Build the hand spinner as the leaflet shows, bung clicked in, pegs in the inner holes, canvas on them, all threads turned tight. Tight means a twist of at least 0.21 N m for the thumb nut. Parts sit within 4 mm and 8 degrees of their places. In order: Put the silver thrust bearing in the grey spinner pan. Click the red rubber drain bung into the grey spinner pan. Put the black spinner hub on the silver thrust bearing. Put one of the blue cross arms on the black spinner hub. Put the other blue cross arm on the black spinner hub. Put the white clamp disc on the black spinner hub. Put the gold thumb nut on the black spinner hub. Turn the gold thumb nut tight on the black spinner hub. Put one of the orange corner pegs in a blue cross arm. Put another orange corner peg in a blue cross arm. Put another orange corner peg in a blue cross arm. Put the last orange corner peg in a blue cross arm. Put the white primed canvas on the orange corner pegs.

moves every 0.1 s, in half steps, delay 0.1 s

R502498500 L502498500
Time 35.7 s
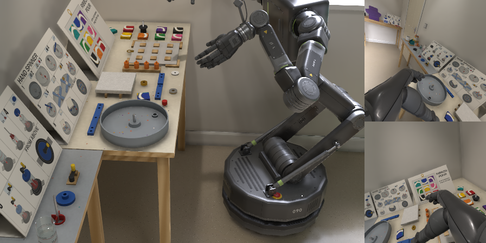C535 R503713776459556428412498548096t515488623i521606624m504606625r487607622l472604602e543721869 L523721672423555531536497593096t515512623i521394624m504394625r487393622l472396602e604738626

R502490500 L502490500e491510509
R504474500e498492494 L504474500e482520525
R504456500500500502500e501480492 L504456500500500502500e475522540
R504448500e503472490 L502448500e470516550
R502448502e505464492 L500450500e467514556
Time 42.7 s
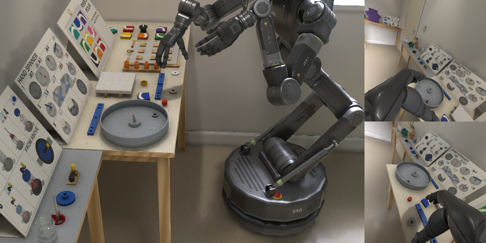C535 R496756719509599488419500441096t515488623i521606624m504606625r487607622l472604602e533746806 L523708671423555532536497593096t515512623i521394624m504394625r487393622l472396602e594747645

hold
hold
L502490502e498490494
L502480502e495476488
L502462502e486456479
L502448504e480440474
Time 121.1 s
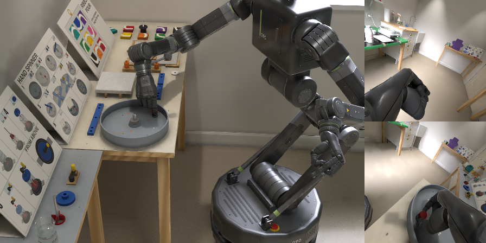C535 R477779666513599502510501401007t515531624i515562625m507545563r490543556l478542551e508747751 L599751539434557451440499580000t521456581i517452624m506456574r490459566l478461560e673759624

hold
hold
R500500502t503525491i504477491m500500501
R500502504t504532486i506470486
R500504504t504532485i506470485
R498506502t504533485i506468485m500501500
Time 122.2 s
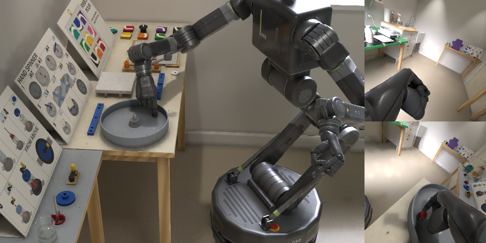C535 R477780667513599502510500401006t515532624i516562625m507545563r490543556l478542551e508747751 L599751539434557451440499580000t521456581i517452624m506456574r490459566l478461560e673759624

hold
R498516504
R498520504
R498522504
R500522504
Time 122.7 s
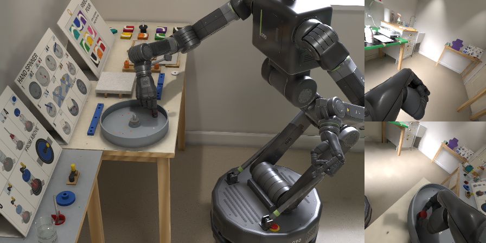C535 R477781667513599501510500401006t516533624i516562625m507545562r490543556l478542551e508747751 L599751539434557451440499580000t521456581i517452624m506456574r490459566l478461560e673759624

R500522504
hold
hold
R498510504
R498504502
R500502502
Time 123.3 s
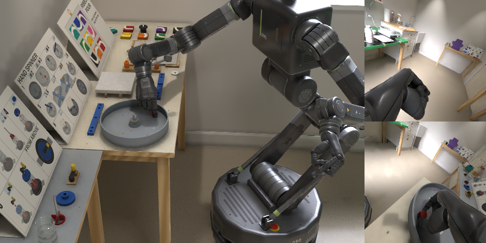C535 R477781667513599501510500401006t516533624i516562625m507545562r490543556l478542551e509748751 L599751539434557451440499580000t521456581i517452624m506456574r490459566l478461560e673759624

R500500502
R500498502
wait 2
Rt502517494i502483494
Rt501500500i500499500
Rt500499500i500501500
Rt500499500i500501500
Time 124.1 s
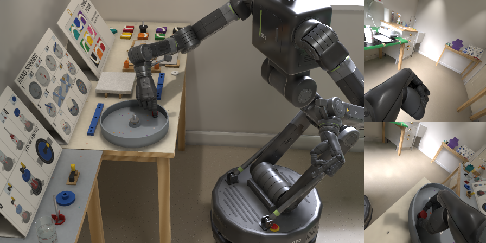C535 R477781667514599502510500401009t515530624i516564625m507545562r490543556l478542551e508748751 L599751539434557451440500580000t521456581i517452624m506456574r490459566l478461560e673759624

Rt500499500i500501500
Rt500498500i500502500
Rt500494500i500506500m500499504r500500503l501498502
Rm500499506r500499504l500499502
Ri500502500m500500506r500498507l500498506
Rt500499500m499500506l500500504
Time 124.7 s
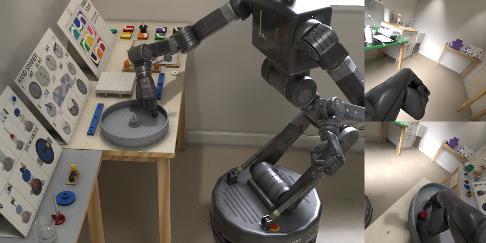C535 R477781667514599502510501401018t515524624i515570625m507544568r490541561l478540554e508748751 L599751539434557451440500580000t521456581i517452624m506456574r490459566l478461560e673759624

Rm499500506r500501503l500500502
Rm500499504r500500502l501500502
Rm500500502l500500502
Rl500500502
Rr500499501
R498498502
R498492502r500500501l501499501
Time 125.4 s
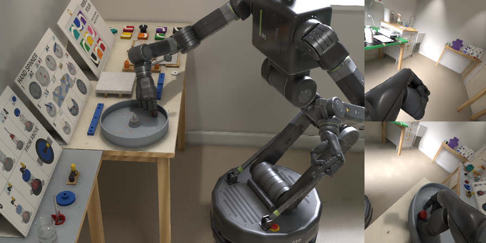C535 R477781667514599502510501401018t515524624i516569625m506543574r490540565l478540559e508748751 L599751539434557451440500580000t521456581i517452624m506456574r490459566l478461560e673759624

R500482502
R500472504500504500500
R501466512500510498500t500497500i499503500
R503462532500518494500t500492500i499508500e495494540
R505460557499526492500t500488500i500512500
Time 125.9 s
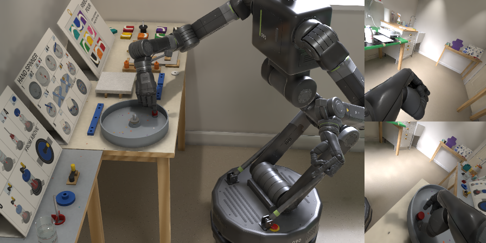C535 R477776668514599501506501400020t515522624i515571626m506543574r490540566l479539560e508746752 L599751539434557451440499580000t521456581i517452624m506456574r490459566l478461560e673759624

R507464587499536488500i500509500
R509470607497544486500
R510480619497546486500
R508484625497546486500
R506488627495546486500
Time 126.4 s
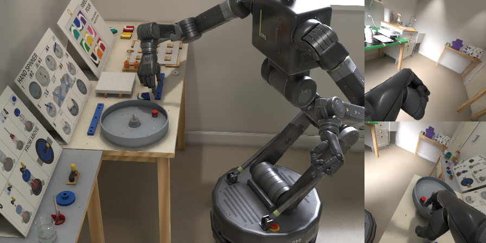C535 R480768694524597492469500405036t515512624i515582626m506543574r490540566l479539560e514748782 L599751539434557451440500580000t521456581i517452624m506456574r490459566l478461560e673759624

R506492625495546486500
R506496629493548485500
R504496629493548487500
R502498629491548487500
R502500623491546489500e587416613
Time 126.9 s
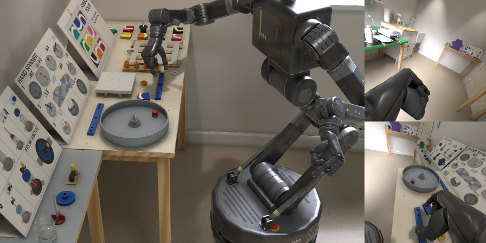C535 R481766722527593477436499423036t515512624i515582626m506543574r490540566l479539560e528744807 L599751539434557451440500580000t521456581i517452624m506456574r490459566l478461560e673759624

R501500606493540491500e577412592
R501500588493534493500e571448560
R500502576493530493500e572510528
R499504590493534493500e587548513
R499504612491542491500
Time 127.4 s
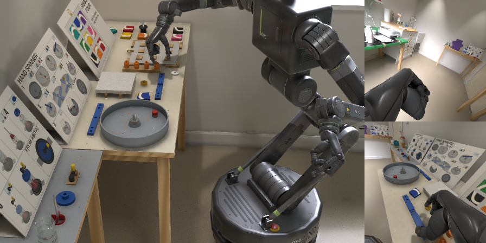C535 R481766748522589460414499450036t515512624i515582626m506543574r490540566l479539560e552734827 L599751539434557451440500580000t521456581i517452624m506456574r490459566l478461560e673759624

R500504626489546491500
R499506630489548493500
R498508628488548495500
R498510628486548495500
R496510624486548497500
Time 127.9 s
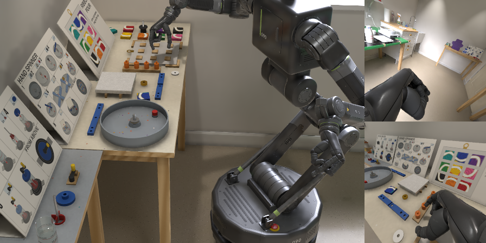C535 R480766778506583444401499488036t515512624i515582626m506543574r490540566l479539560e575745825 L599751539434557451440500580000t521456581i517452624m506456574r490459566l478461560e672759624

R496510626486548499500
R496508622488546499500
R494510626488548501500e539516485
R492510624488548503500e531512486
R490512622488548503500
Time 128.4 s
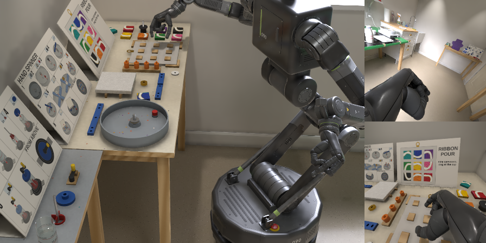C535 R478768809481575437404499528036t515512624i515582626m506543574r490540566l479539560e585750822 L599751539434557451440500580000t521456581i517452624m506456574r490459566l478461560e672759624

R490510618488548505500
R488510617488548505500
R484512617487548507500
R483514617489548507500
R479516615491550509500
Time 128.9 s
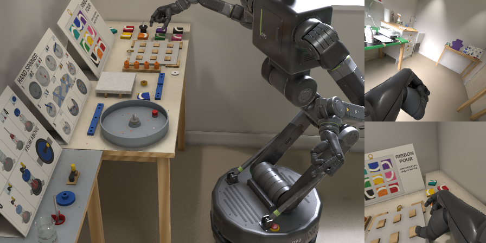C535 R474770839452567443423500564036t515512624i515582626m506543574r490540566l479539560e585754819 L599751539434557451440500580000t521456581i517452624m506456574r490459566l478461560e672759624

R477516612491548509500
R474520602493544509500
R471522588495540510500
R471526562495534508500e470510494
R473526536498526506500
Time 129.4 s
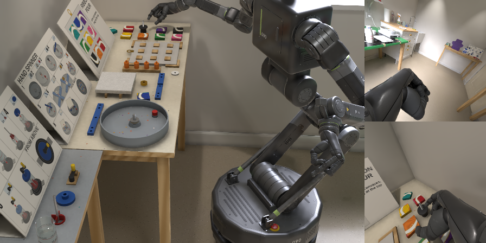C535 R468774863431559458448500585036t515512624i515582626m506543574r490540566l479539560e579756818 L599751539434557451440500580000t521456581i517452624m506456574r490459566l478461560e672759624

R481520514500516504500
R490510503
hold
hold
hold
hold
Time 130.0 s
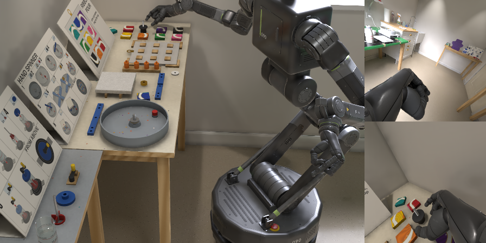C535 R465778866426557464456500590036t515512624i515582626m506543574r490540566l479539560e575757816 L599751539434557451440500580000t521456581i517452624m506456574r490459566l478461560e672759624

hold
hold
R498498498
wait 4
R498496496
hold
hold
hold
R496502500
R490506501
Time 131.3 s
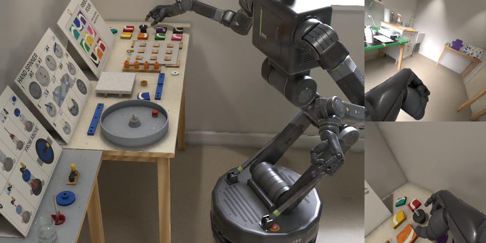C535 R465778866426557464456500590036t515512624i515582626m506543574r490540566l479539560e575757816 L599751539434557451440500580000t521456581i517452624m506456574r490459566l478461560e672759624

R480512502
R472518500
R468524495
R471522492
R477516490
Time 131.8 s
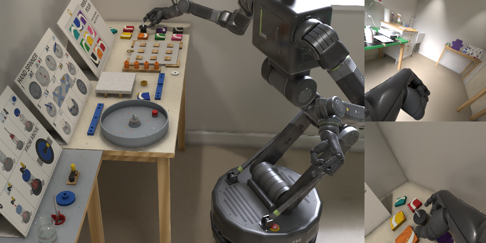C535 R459782866426557464456500590036t515512624i515582626m506543574r490540566l479539560e569758816 L599751539434557451440500580000t521456581i517452624m506456574r490459566l478461560e672759624

R485508491
R492504495
hold
hold
Rt500504500i500497500
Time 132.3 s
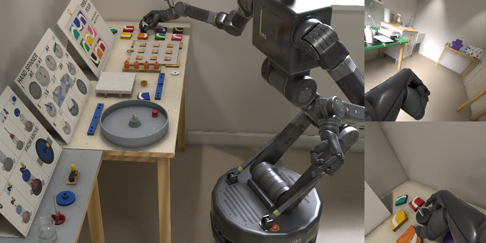C535 R456784865426557464456500590036t515512624i515582626m506543574r490540566l479539560e567758815 L599751539434557451440500580000t521456581i517452624m506456574r490459566l478461560e672759624

Rt500506500i500492500
Rt500506500i500489500
Rt500504500i500495500
Rt500504500i500496500
Rt500502499i500496499
Rt500508499i501489498m500500498r500500498l500500498
Rt501515497i502483496m500500497r500500497
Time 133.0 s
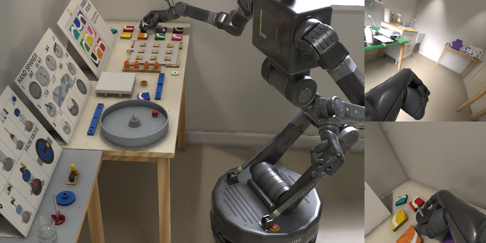C535 R456784865426557464456500590026t515518624i515573626m506543574r490540566l479539560e567758815 L599751539434557451440500580000t521456581i517452624m506456574r490459566l478461560e672759624

Rt501517497i502483496m500500497l501500497
Rt501518497i502483496m500500497r500500497
Rm500500497r500500497l501501497
Rm500500497r500500497
Rm500500497r500500497l500500498
